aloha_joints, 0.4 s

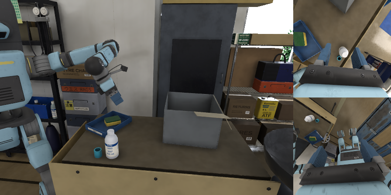R joints 145 -6 -127 50 -25 102 -137, 589 33 620, 0 0 -100, 0 -100 0, 94. L joints 118 57 -116 102 76 -94 -71, 617 459 280, 19 46 -87, 92 -38 0, 59. Torso joints 369. Camera 1269 94 569, -72 59 -36, 63 78 1
[2.051, 0.992, -2.030, 1.780, 1.322, -1.646, -1.239, 0.62, 2.526, -0.103, -2.223, 0.867, -0.430, 1.779, -2.387, 1.00, 0.369]

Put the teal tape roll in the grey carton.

[1.938, 0.899, -2.063, 1.878, 1.248, -1.603, -1.020, 0.62, 2.525, -0.103, -2.224, 0.867, -0.430, 1.778, -2.388, 1.00, 0.369]
